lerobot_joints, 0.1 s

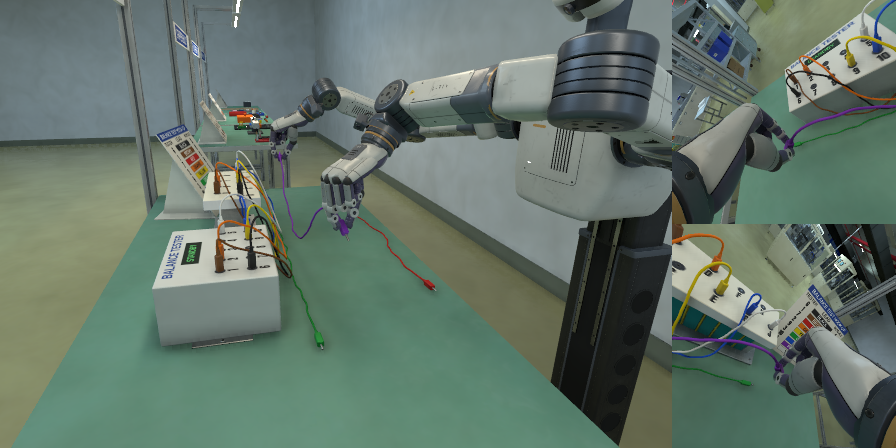R joints 65 66 -47 88 50 -70 26, 641 -509 205, 14 -18 -97, 96 -21 18, 1, tips 15 36 124, 16 59 125, 7 45 64, -10 42 57, -22 41 52. L joints 106 24 -103 99 63 -85 91, 602 78 183, 3 8 -100, -97 -25 -5, 1, tips 15 -36 124, 16 -58 126, 7 -45 64, -10 -42 57, -22 -41 52. Torso joints 689. Camera 781 760 421, -22 -92 -33, -97 24 0
{"right_j1.pos": 64.6, "right_j2.pos": 66.2, "right_j3.pos": -46.7, "right_j4.pos": 87.8, "right_j5.pos": 49.9, "right_j6.pos": -70.2, "right_j7.pos": 26.3, "right_grip.pos": 1, "right_thumb_x.pos": 15.4, "right_thumb_y.pos": 36.1, "right_thumb_z.pos": 124.0, "right_index_x.pos": 15.8, "right_index_y.pos": 58.9, "right_index_z.pos": 125.2, "right_middle_x.pos": 6.9, "right_middle_y.pos": 44.6, "right_middle_z.pos": 64.3, "right_ring_x.pos": -9.9, "right_ring_y.pos": 42.1, "right_ring_z.pos": 57.5, "right_little_x.pos": -21.8, "right_little_y.pos": 41.5, "right_little_z.pos": 52.4, "left_j1.pos": 106.1, "left_j2.pos": 24.2, "left_j3.pos": -102.8, "left_j4.pos": 99.2, "left_j5.pos": 63.3, "left_j6.pos": -85.2, "left_j7.pos": 90.6, "left_grip.pos": 1, "left_thumb_x.pos": 15.3, "left_thumb_y.pos": -35.7, "left_thumb_z.pos": 124.2, "left_index_x.pos": 15.8, "left_index_y.pos": -57.9, "left_index_z.pos": 125.5, "left_middle_x.pos": 6.8, "left_middle_y.pos": -45.0, "left_middle_z.pos": 63.8, "left_ring_x.pos": -10.3, "left_ring_y.pos": -42.4, "left_ring_z.pos": 57.0, "left_little_x.pos": -21.8, "left_little_y.pos": -41.5, "left_little_z.pos": 51.9, "t1.pos": 689.3}

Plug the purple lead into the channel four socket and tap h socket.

{"right_j1.pos": 69.7, "right_j2.pos": 60.4, "right_j3.pos": -42.9, "right_j4.pos": 78.5, "right_j5.pos": 53.7, "right_j6.pos": -72.5, "right_j7.pos": 29.8, "right_grip.pos": 0, "right_thumb_x.pos": 16.2, "right_thumb_y.pos": 42.3, "right_thumb_z.pos": 122.1, "right_index_x.pos": 16.7, "right_index_y.pos": 52.5, "right_index_z.pos": 123.3, "right_middle_x.pos": 6.8, "right_middle_y.pos": 44.6, "right_middle_z.pos": 64.3, "right_ring_x.pos": -10.0, "right_ring_y.pos": 42.4, "right_ring_z.pos": 57.5, "right_little_x.pos": -21.2, "right_little_y.pos": 40.6, "right_little_z.pos": 52.9, "left_j1.pos": 102.9, "left_j2.pos": 23.1, "left_j3.pos": -97.1, "left_j4.pos": 90.6, "left_j5.pos": 62.1, "left_j6.pos": -76.7, "left_j7.pos": 93.3, "left_grip.pos": 0, "left_thumb_x.pos": 17.3, "left_thumb_y.pos": -49.7, "left_thumb_z.pos": 119.1, "left_index_x.pos": 18.8, "left_index_y.pos": -43.9, "left_index_z.pos": 120.5, "left_middle_x.pos": 6.8, "left_middle_y.pos": -45.0, "left_middle_z.pos": 63.5, "left_ring_x.pos": -10.4, "left_ring_y.pos": -42.7, "left_ring_z.pos": 56.5, "left_little_x.pos": -21.8, "left_little_y.pos": -41.5, "left_little_z.pos": 51.0, "t1.pos": 689.4}
